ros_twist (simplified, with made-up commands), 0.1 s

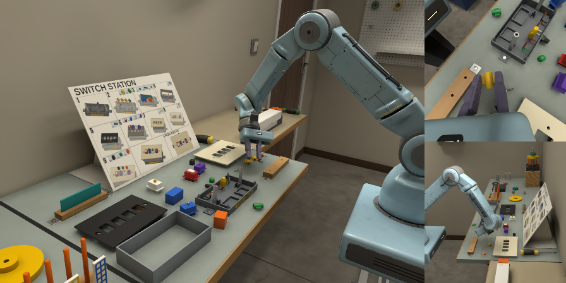R 498 67 66, -42 62 -66, 72 67 17, 23. Camera 125 903 437, 49 -80 -34, -84 -54 5

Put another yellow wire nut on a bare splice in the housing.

twist: {linear: {x: 0.006, y: 0.102, z: 0.059}, angular: {x: 0.58, y: -0.97, z: 1.12}}
gripper: {position: 0.000}
